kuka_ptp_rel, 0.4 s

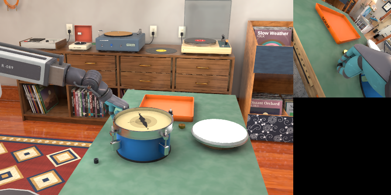R joints 18 78 40 19 -45 -32, 643 -131 24, 0 0 -100, 100 9 0, 7, tips 15 37 122, 23 60 122, 6 58 123, -8 29 64, -17 31 56. Torso joints 609. Base. Camera 443 -1351 592, 24 91 -35, 97 -25 0

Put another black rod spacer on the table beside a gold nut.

PTP_REL {A1 0.01, A2 -0.84, A3 0.9, A4 0.28, A5 0.79, A6 -0.39}
GRIP(0.0)
